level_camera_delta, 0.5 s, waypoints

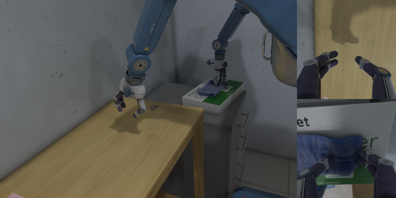R 378 582 1388, -1 100 -1, 63 1 77, 62, tips 0 -43 145, 12 36 146, -12 36 146. L -115 403 779, -27 90 33, 82 40 -42, 42, tips 0 30 146, 12 -29 146, -12 -29 146. Camera 664, -4 42 90, 99 11 0

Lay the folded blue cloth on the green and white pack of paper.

R503501504500500500468t500515499i500491499m500491499 L500500500500500500501t500501500i500500500m500499500
